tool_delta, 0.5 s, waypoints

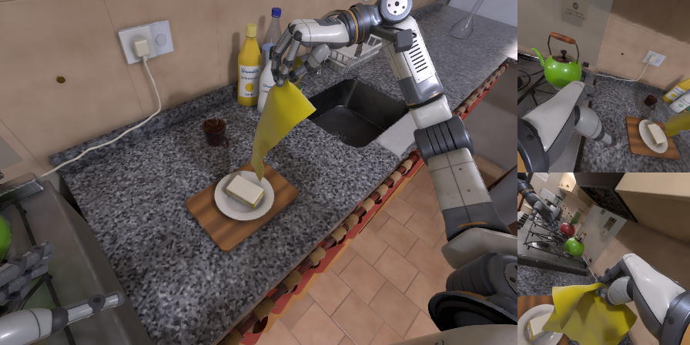R 63 258 454, -51 85 -15, -83 -53 -16, 0, tips 15 37 124, 25 49 125, 4 49 126, -13 47 122, -28 49 109. L -195 322 96, 36 60 71, 89 -1 -45, 96, tips 15 12 123, 21 -106 124, 4 -106 125, -13 -107 122, -28 -104 102. Camera 612, 6 77 64, 100 -7 0

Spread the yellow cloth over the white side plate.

R518590557494502489500t503522491i495486494m500491496r500500500l500500500 L500499500
